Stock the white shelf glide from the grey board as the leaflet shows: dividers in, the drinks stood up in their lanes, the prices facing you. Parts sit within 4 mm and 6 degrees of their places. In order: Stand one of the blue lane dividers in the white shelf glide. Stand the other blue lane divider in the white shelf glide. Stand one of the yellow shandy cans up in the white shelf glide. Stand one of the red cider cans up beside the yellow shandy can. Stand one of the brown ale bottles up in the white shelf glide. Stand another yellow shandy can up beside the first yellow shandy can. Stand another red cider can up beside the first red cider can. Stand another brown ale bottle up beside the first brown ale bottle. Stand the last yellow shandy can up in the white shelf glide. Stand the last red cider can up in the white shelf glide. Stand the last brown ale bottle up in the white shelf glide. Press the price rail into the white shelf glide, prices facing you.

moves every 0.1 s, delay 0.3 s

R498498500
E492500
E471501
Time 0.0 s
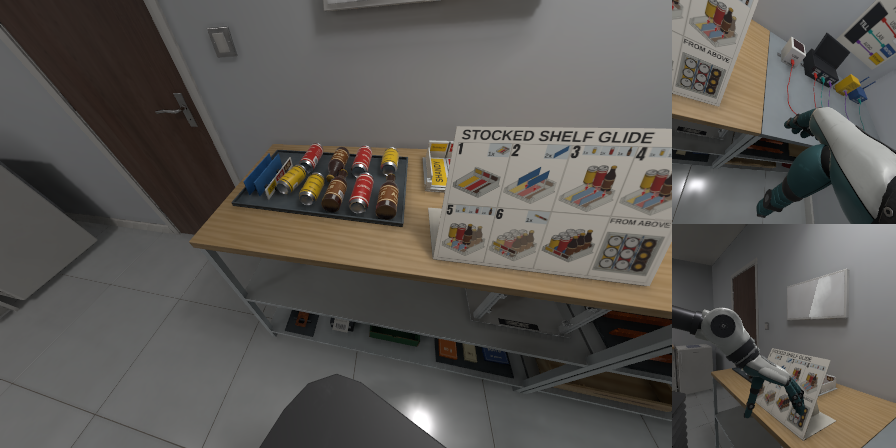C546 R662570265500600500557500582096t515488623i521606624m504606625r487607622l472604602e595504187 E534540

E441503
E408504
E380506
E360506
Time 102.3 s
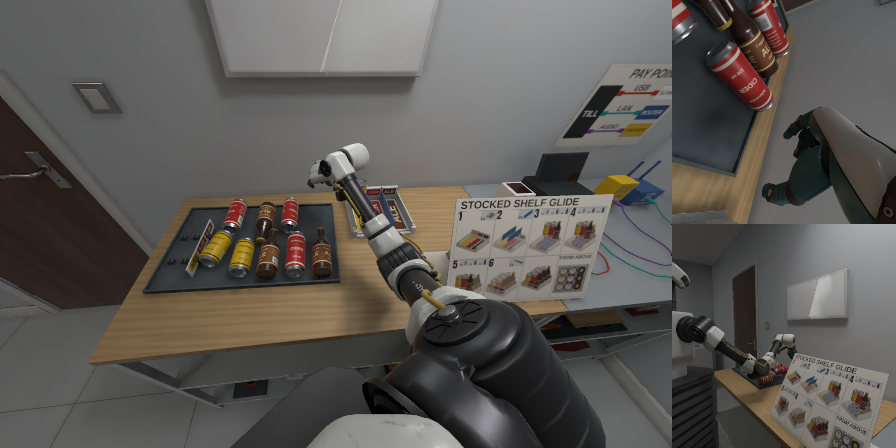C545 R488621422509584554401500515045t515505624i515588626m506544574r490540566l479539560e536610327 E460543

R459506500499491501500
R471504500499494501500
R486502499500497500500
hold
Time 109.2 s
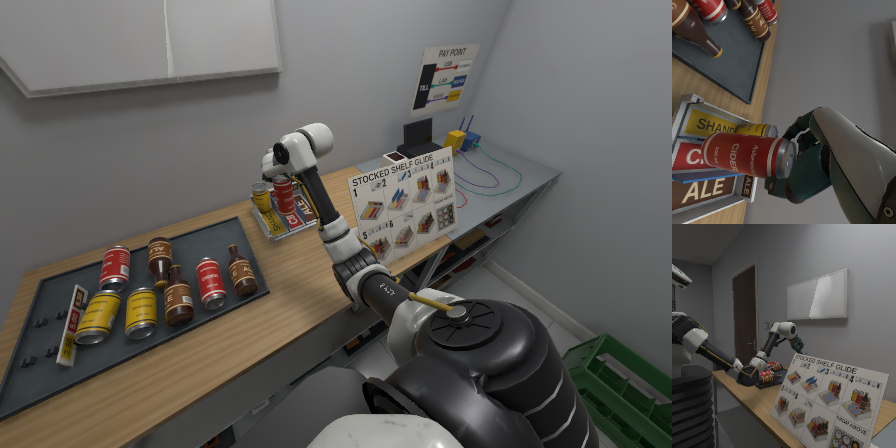C545 R460600401495580560400499493033t516514624i516580626m506545563r490543556l478542551e514611324 E460543

R484497533503503500500
R482497539503503500500
R484497535503503500500
R488497527503502500500
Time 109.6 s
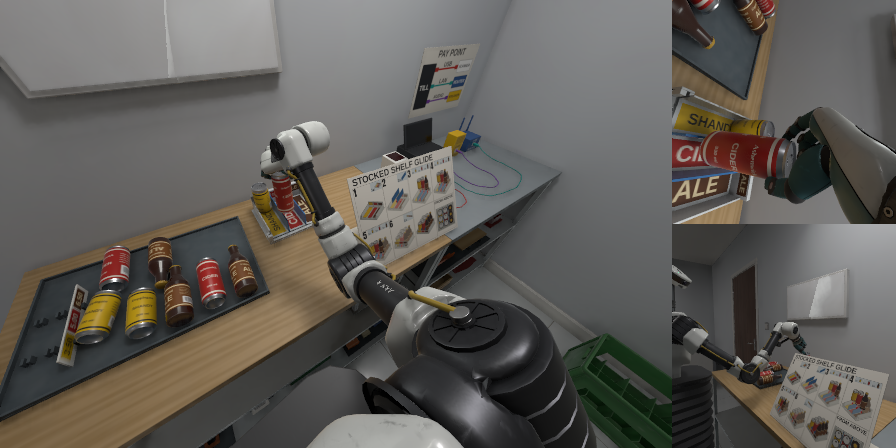C545 R457599407496579561400499495033t516514624i516580626m506545563r490543556l478542551e511609325 E460543

R492496518503501501500
R494496511502501501500
R496496506
R497497503501501500500
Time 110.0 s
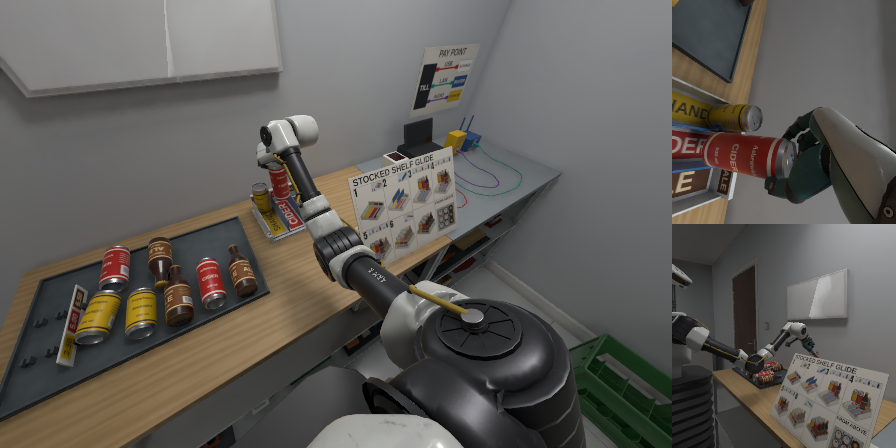C545 R452600421498577564400499498033t516514624i516580626m506545563r490543556l478542551e503599329 E460543

hold
R500497499
hold
hold
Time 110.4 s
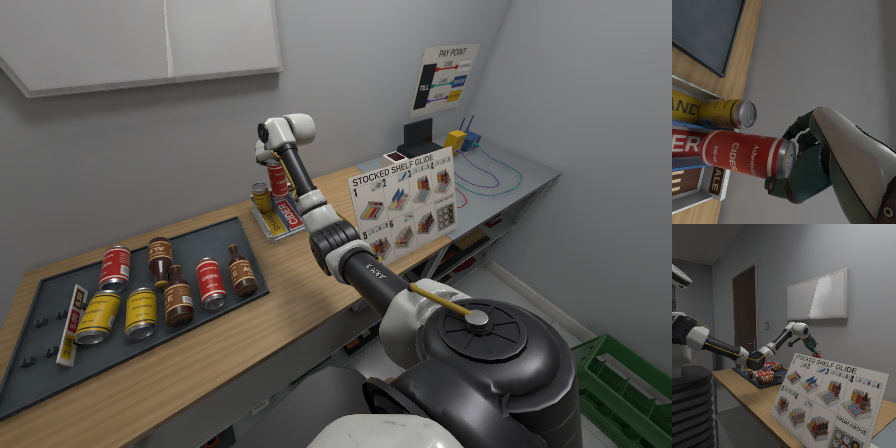C545 R450600425499576565400499499033t516514624i516580626m506545563r490543556l478542551e501596330 E460543

hold
R499505500502500500500
R497514503504500500500
R496522504
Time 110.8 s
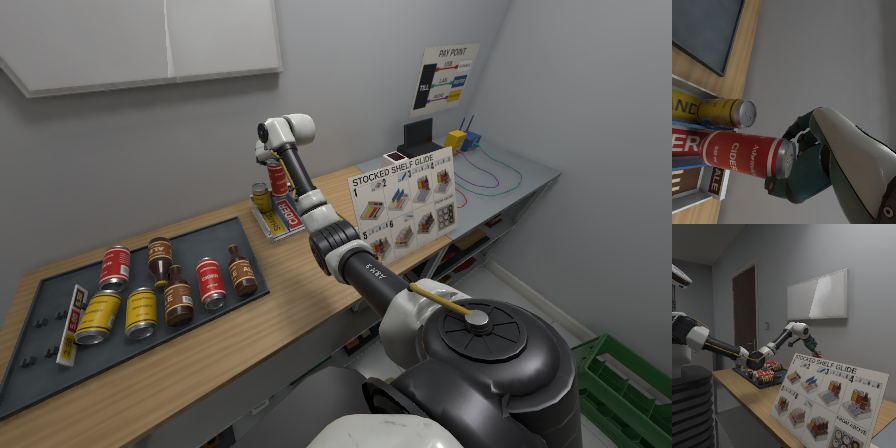C545 R450599425499576565400499500033t516514624i516580626m506545563r490543556l478542551e501596330 E460543

R496523505
R496524504
R496522503
R497516501
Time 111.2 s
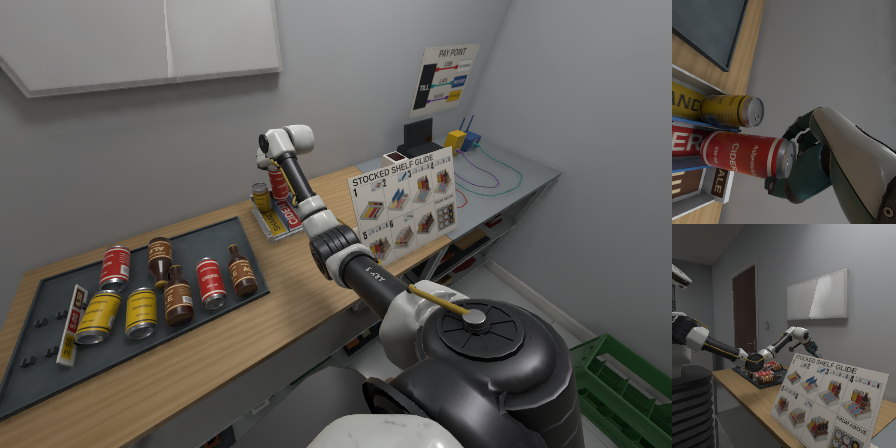C545 R449608428499574567400499500033t516514624i516580626m506545563r490543556l478542551e501598329 E460543

R498510500
hold
R500499498
hold
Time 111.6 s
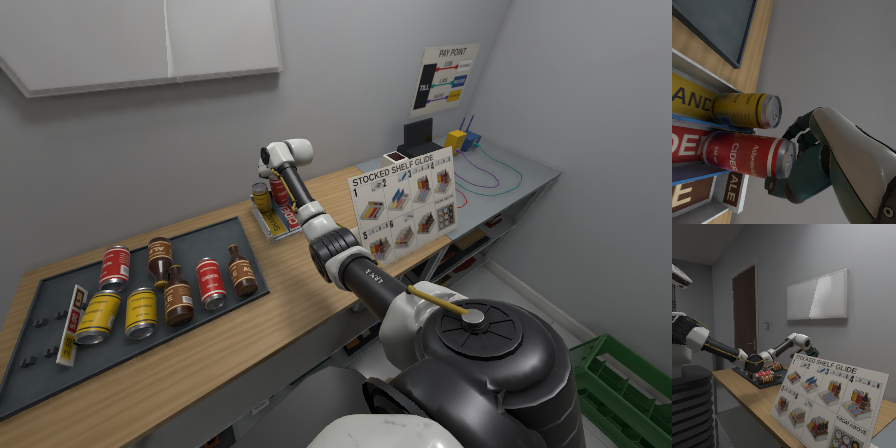C545 R448616429499574567400499500033t516514624i516580626m506545563r490543556l478542551e501599328 E460543

hold
R500499498t501516498i501484498
Rt501500500i500499500
Rt500498500i500502500
Rt500496500i500504500
Rt500491500i500509500m500499503r500499502l500499501
Rt500492500m500500506r500498506l501497503
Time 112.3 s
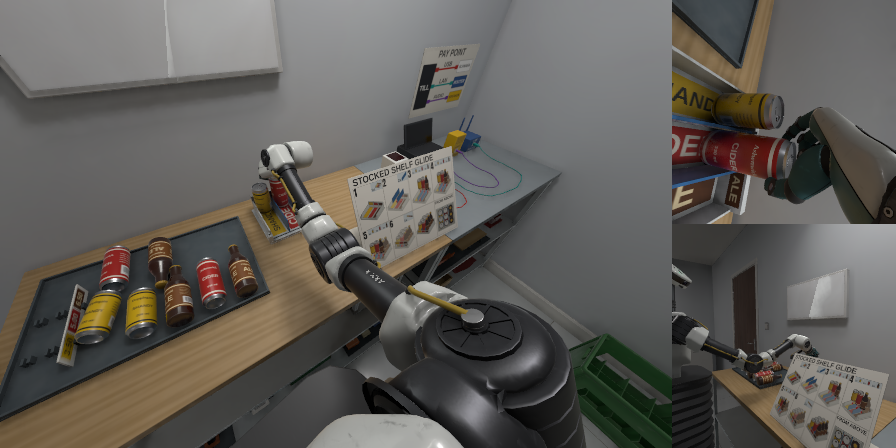C545 R447617429499574567400499500036t516512625i516581626m506545563r490543556l478542551e501599328 E460543

Rt500496500i500503500m500500506r500499505l500499504
Ri499499500m500500506r500499503l500499503
R500494498t499501500m500499505r500500502l501499505
R500486499m500499504r500500502
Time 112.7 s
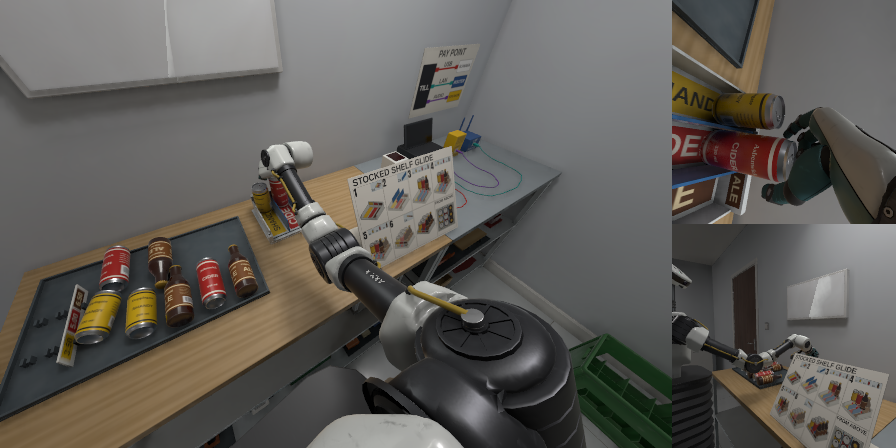C545 R447617429499574567400499500048t516504625i516590626m506544568r490541560l478540553e501599328 E460543

R500477499r500500502l501500504
R500470498t500501500r500500502
R500470498r500500502
R500474498r500500502
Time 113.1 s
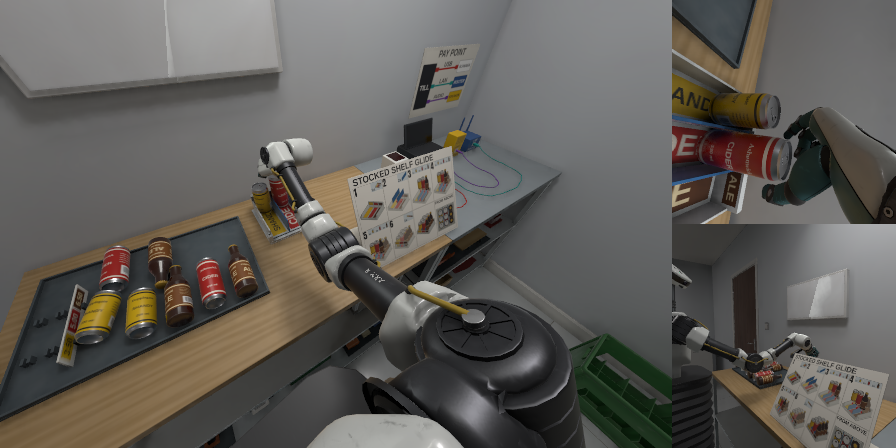C545 R447614429499574567400499500046t515505625i515588626m506543573r490541563l479539558e501599329 E460543

R500482499
hold
hold
R500498498m500500501
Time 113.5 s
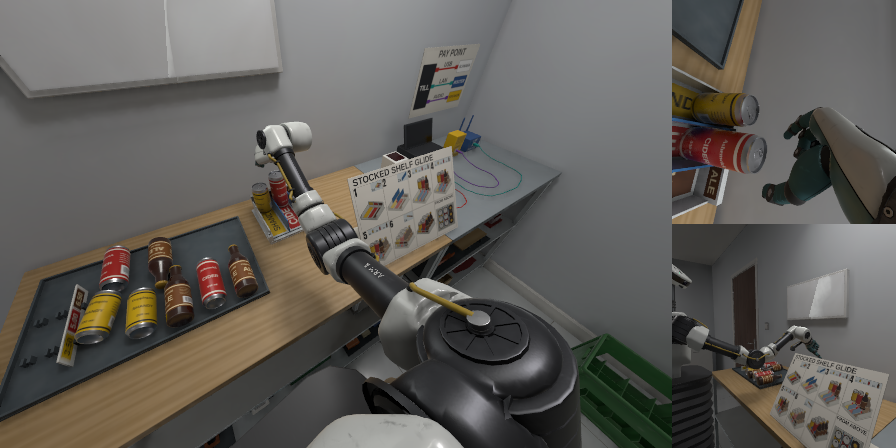C545 R447603429499574567400499500045t515505625i515588626m506543574r490541565l479539560e499595331 E460543

hold
B499500501
B494501511
B486502528
B479503541
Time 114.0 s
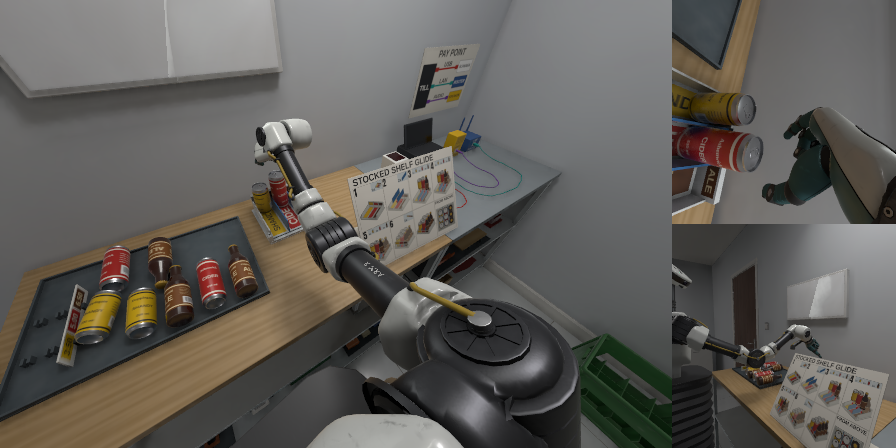C545 R448603429499574567400499500045t515505625i515588626m506543574r490541565l479539560e499594331 E460543

B476504545
B480503536
B489502520
hold
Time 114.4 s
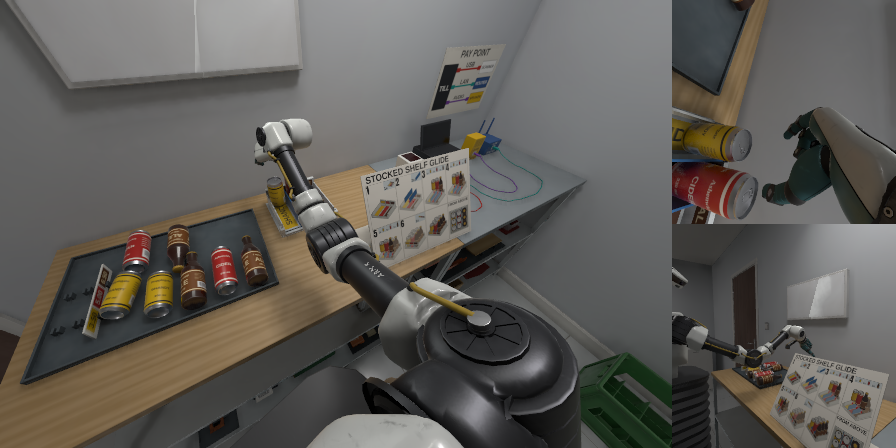C545 R448603429499574567400499500045t515505625i515588626m506543575r490541565l479539560e501594331 E460543

hold
hold
hold
hold
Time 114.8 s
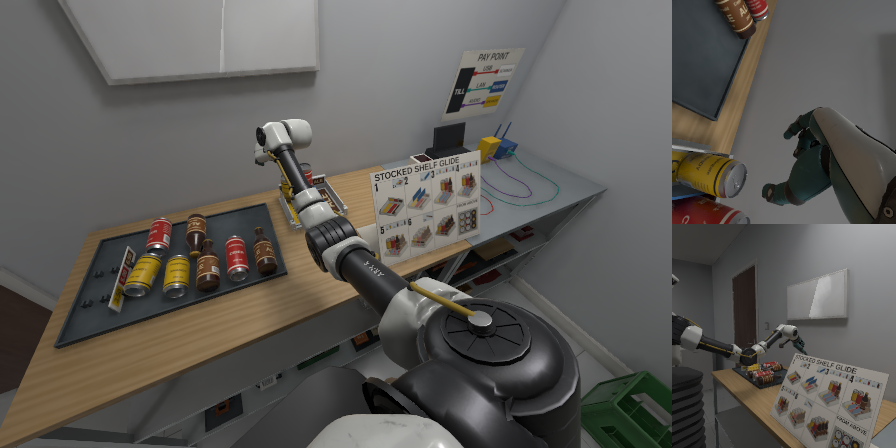C544 R448602430499574567400499500045t515505625i515588626m506543575r490541565l479539560e499593332 E460543

hold
hold
hold
hold
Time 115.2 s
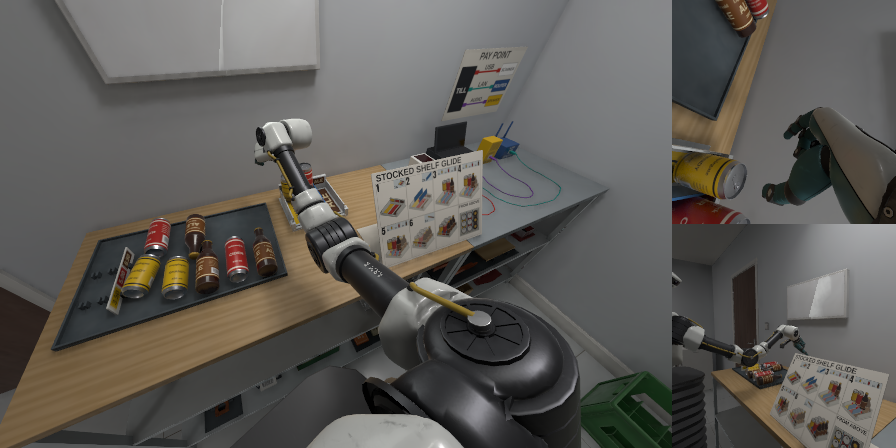C545 R448602429499574567400499500045t515505625i515588626m506543575r490541565l479539560e499594331 E460543

hold
R498502489498498499500t500508500i500492500
R496508479495495499500t500511500i500489500
R493514469491493498500t500510500i500490500
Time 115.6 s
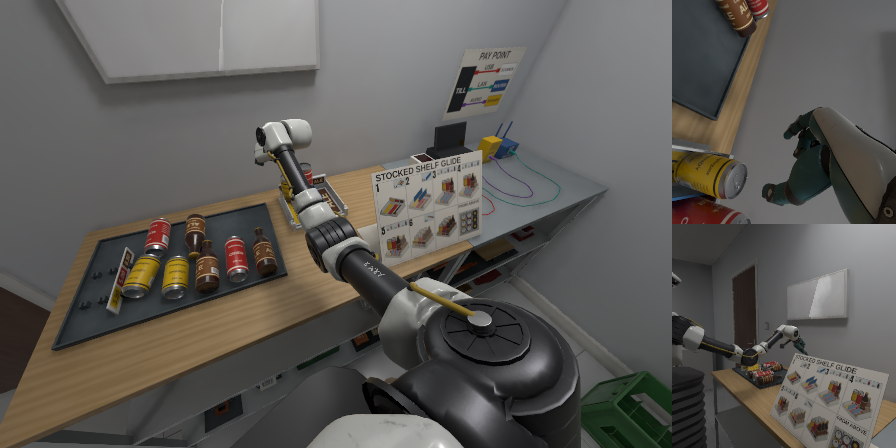C545 R448603430499574567400499500045t515505625i515588626m506543575r490541565l479539560e499594331 E460543

R492518463488491497500t500501500i500498500
R490521458487489497500t500510498i501489498m500500498r500500499l500500499
R490522456487489497500t500502500i500497500m500501500r500500501l500499500
R490522456486489497500t500503500
